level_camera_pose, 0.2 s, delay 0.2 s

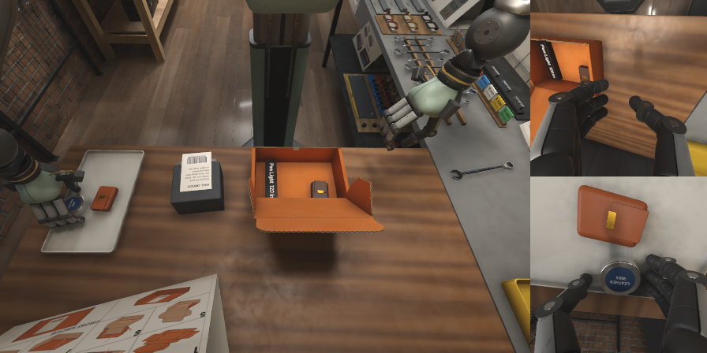R -486 589 269, 0 100 -1, 23 -1 -97, 75, tips 0 -47 145, 23 46 147, 0 46 147, -23 46 147. L 313 437 366, -25 96 -14, 97 24 -3, 29, tips 0 24 145, 23 -23 146, 0 -23 146, -23 -23 147. Base. Camera 612, 1 86 52, 100 -2 0
R379647317500600499523499403075t500500500i500500500m500500500r500500500 L578609342475596486597524497029t500500500i500500500m500500500r500500500 B500500500

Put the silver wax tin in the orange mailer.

R379647317500600499523499403063t500507500i500493500m500493500r500493500 L578609342475596486597525497029r500501500
